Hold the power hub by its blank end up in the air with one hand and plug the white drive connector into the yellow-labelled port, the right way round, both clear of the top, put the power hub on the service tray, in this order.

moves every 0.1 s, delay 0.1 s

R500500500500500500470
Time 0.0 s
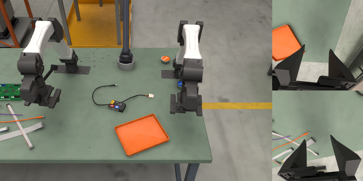C545 R403720455501600501600499493075 L550721443499600501600501492075

R502500501499497499500
R506500501497493498500 L499500500501498501500
R514499504495488496500 L498501500502497501500
R524498507492484494500 L497500500502497501500
R534497510491481493500 L496501500502497501500
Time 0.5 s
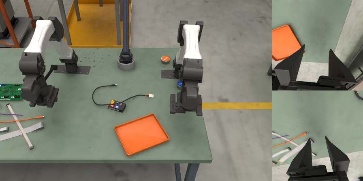C545 R405721456504600499600497501045 L550721444499600502600501494075

R541497511491480493500 L495501501501496501500
R547499513491480493500 L494501501501496501500
R551501514491479493500 L494501501502496501500
R553501516491479493500 L493501502502497501500
R554500516491479493500 L493501502502497501500
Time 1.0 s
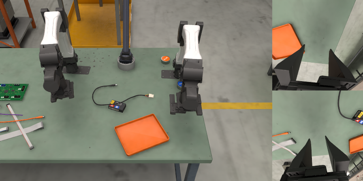C545 R424721460515598489595489530045 L548721444498600503600502499075

R557500516491480493500 L492501502502497501500
R560502517491481493500 L493501502502496501500
R562502519492481493500 L493501502502496501500
R561501520492481493500 L493502501502497501500
R561503521492480493500 L492502501503497501500
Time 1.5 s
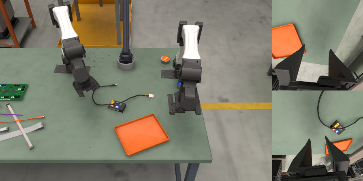C545 R449722467528595484581486557045 L546720445497600504600503504075

R561507522493480493500 L492502502503497501500
R561509522494480494500 L492501501502496501500
R562508521493479494500 L493501501502496501500
R564508520492479493500 L493501502502496501500
R564508519492479493500 L493501502502497501500
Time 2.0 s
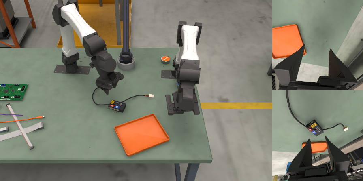C545 R475723474542589483559488580045 L544721446496600506600504509075

R563509519493479493500 L493501502502497501500
R560510520493479494500 L493501502503496501500
R559509518492479493500 L493501502503496501500
R559508517491479492500 L493501502502496502500
R554508515492480492500 L493501502502497502500
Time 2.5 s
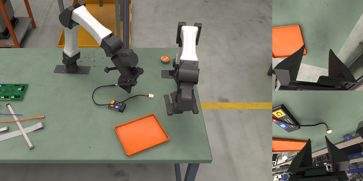C545 R499727482554583487533493594045 L542721447494600508599505514075

R546511514493482493500 L494501502502497501500
R534515512495485495500 L496501502502497501500
R522520510497490497500 L498501501502496501500
R513518507499494499500
hold
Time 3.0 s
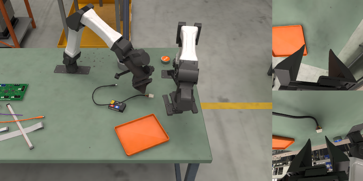C545 R514732487562578492513500599045 L541720447492599508598506518075

R502511505
R501509504
hold
R502507504500498499500
R505505505498497495500
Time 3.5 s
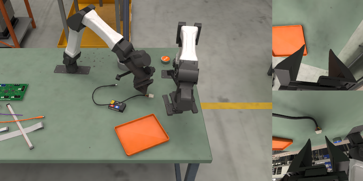C545 R515733487562578493512500599045 L540720447492599508598506519075

R507512506498497494500
R508521507499498494500
R508522506499498495500
R507521504
R504518503
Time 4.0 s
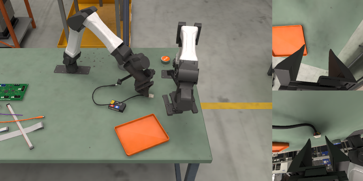C545 R518739488568573492510502600045 L540720447492599508598506519075

hold
R499511505
hold
hold
R500509504
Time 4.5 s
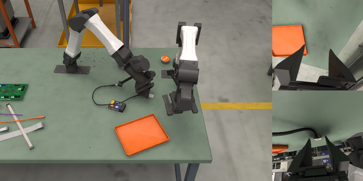C545 R518742488569572492510502600045 L541720447492599508598506519075

R500511504501498501500
R500512504
R501511504
R501510504500498501460
R500510504500499501460
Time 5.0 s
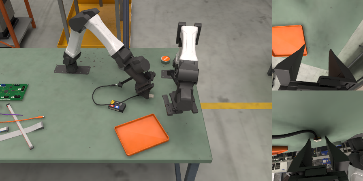C545 R518743488569572492509502600045 L540720447492599508598506519075

R500510504501499501460
R499511504501499501476
hold
hold
hold
R499492505501499501500 L499502498501496501500
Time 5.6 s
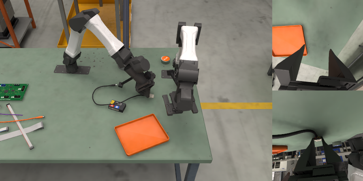C545 R519743488569572492509503600023 L540720447492599508598506519075

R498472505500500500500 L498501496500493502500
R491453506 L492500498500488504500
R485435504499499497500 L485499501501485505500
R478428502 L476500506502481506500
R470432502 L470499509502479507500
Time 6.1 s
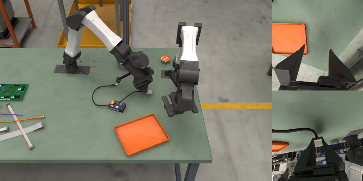C545 R515734490567574493509502600023 L538721446488599508595509529075

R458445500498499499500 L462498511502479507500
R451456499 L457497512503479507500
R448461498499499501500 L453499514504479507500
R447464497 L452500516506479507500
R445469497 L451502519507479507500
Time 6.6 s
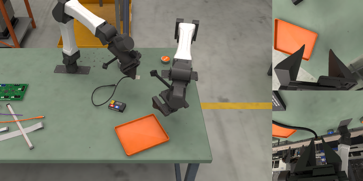C545 R498712490569572492508504600023 L523721450477597508581514557075

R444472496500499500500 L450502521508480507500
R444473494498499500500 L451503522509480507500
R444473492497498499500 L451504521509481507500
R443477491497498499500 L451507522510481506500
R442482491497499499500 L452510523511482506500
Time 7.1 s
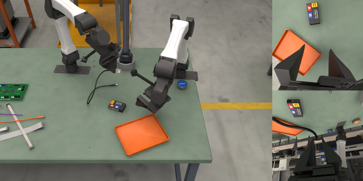C545 R475702487568573492507505600023 L502724458465593511558512580075

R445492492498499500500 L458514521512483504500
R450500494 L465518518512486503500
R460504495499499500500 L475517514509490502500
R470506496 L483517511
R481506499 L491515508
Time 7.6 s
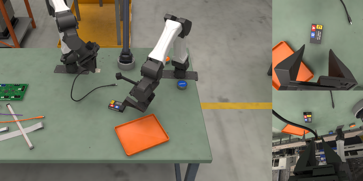C545 R453699483567573491505507600023 L486729466457589516538501593075

L496511505503499500500
R496502503501500500500
hold
L498505503
L495512501502500501500
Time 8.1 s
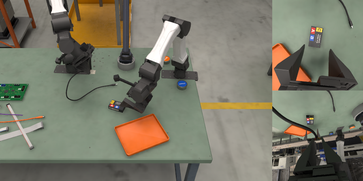C545 R448700482567574491505508600023 L484732467457588517536500593075

L492520500502499502500
L491528500502499503500
L492531500
L494529501
L496524503
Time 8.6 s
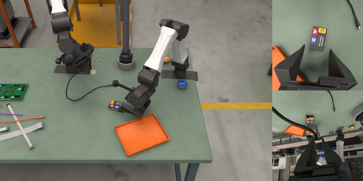C545 R448700482567574491505508600023 L481740466454587517535500594075

L497516504
hold
hold
L500505504502500500460
L500505504502500500460
